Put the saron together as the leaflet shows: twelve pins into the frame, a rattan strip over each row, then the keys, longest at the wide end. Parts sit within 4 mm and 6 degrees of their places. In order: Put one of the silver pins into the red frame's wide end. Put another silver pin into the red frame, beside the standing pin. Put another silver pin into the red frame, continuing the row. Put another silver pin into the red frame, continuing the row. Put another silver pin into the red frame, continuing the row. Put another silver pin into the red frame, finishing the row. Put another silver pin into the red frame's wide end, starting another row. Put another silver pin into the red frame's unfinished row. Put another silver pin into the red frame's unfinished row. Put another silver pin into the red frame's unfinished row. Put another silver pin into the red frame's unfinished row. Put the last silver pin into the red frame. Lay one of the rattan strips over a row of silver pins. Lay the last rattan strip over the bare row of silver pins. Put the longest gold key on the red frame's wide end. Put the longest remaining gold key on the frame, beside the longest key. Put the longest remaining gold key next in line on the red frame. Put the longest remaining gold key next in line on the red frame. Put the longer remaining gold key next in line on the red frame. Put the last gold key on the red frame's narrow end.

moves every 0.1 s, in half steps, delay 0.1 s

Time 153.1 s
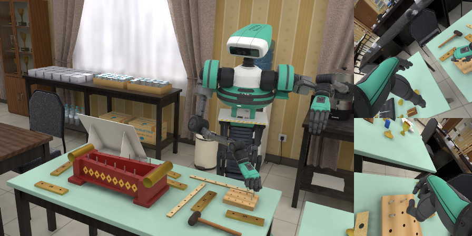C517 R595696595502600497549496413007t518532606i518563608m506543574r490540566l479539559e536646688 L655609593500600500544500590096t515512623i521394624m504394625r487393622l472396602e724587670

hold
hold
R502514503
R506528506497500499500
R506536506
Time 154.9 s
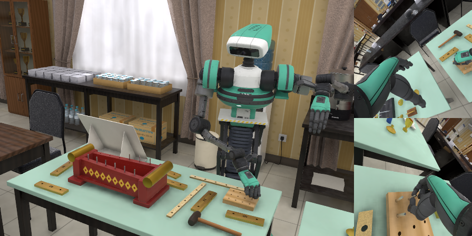C517 R596707596503600495549495413000t517536607i519555609m506543574r490540566l479539559e538648689 L655609593500600500544500590096t515512623i521394624m504394625r487393622l472396602e724587670

Rt501500498i501498498m500500499r500500499l500500499
Rt501503498i501497498m500500497r500500497l500500497
Ri501496498
Rm500500497r500500497
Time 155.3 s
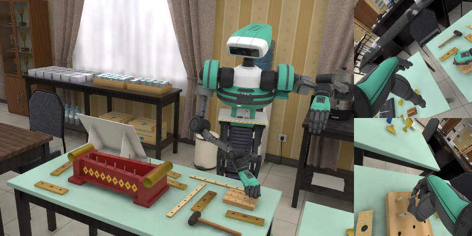C517 R596707596503600495549495413000t518536606i519553607m506543572r490540564l479539558e538648689 L655609593500600500544500590096t515512623i521394624m504394625r487393622l472396602e724587670

Rt500503499i500496498m500500497r500500497l501501498
Rm500500497l501501498
R500496500m500500497r500500497l500501498
R500480500m500500497r500501497l500500498
R498462501
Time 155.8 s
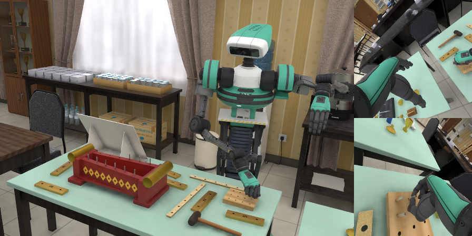C517 R596706596503600495549495413000t518536606i519553607m506544568r490540560l479540555e538648689 L655609593500600500544500590096t515512623i521394624m504394625r487393622l472396602e724587670

R497446502m500501498l500501498
R490438504
R472440508m500501499r499501499e460490497
R452446514501502502500e447490505
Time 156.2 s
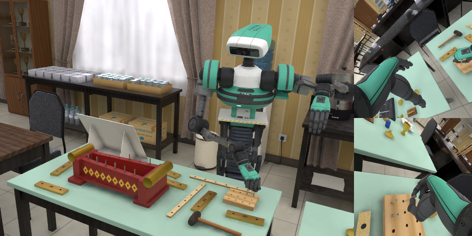C517 R595696596503600495549494413000t518536606i519553607m506544565r490541558l478541552e536647690 L655609593500600500544500590096t515512623i521394624m504394625r487393622l472396602e724587670

R427456520501504502500
R410460526502506499500
R399464528502506499500
R398464529502506499500
